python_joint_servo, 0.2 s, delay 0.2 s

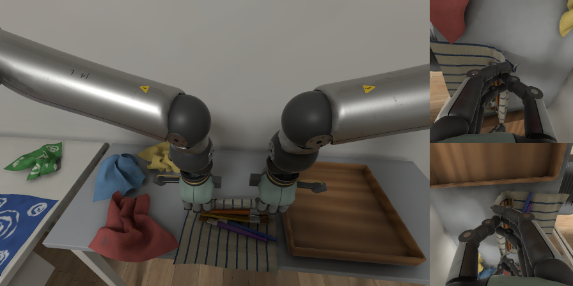R joints 122 26 -114 127 -68 6 9, 452 -99 88, 21 0 -98, -98 0 -21, 0, tips 0 -10 145, 23 -6 144, 0 6 149, -23 -6 144. L joints 117 22 -110 125 -71 3 10, 452 73 73, 21 1 -98, 98 -1 21, 0, tips 0 9 145, 23 5 143, 0 -7 149, -23 5 143. Torso joints 615. Base. Camera 139 7 550, 75 7 -65, 9 -100 0
right.servo_j([2.136, 0.451, -1.989, 2.222, -1.181, 0.097, 0.153])
right.gripper.move(0.000)
right.move_thumb(0.000, -0.010, 0.145)
right.move_index(0.023, -0.006, 0.144)
right.move_middle(0.000, 0.006, 0.149)
right.move_ring(-0.023, -0.006, 0.144)
left.servo_j([2.044, 0.381, -1.928, 2.175, -1.231, 0.054, 0.174])
left.gripper.move(0.000)
left.move_thumb(0.000, 0.009, 0.145)
left.move_index(0.023, 0.005, 0.143)
left.move_middle(0.000, -0.007, 0.149)
left.move_ring(-0.023, 0.005, 0.143)
torso.move(0.615)
base.move(0.000, 0.000, 0.000)

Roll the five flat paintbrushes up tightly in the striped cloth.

right.servo_j([2.136, 0.446, -1.988, 2.247, -1.186, 0.066, 0.188])
right.move_thumb(0.000, 0.001, 0.139)
right.move_index(0.023, -0.007, 0.143)
right.move_middle(0.000, -0.006, 0.143)
left.servo_j([2.043, 0.381, -1.928, 2.198, -1.231, 0.029, 0.196])
left.move_thumb(0.000, -0.004, 0.138)
left.move_middle(0.000, 0.005, 0.143)
left.move_ring(-0.023, 0.005, 0.144)
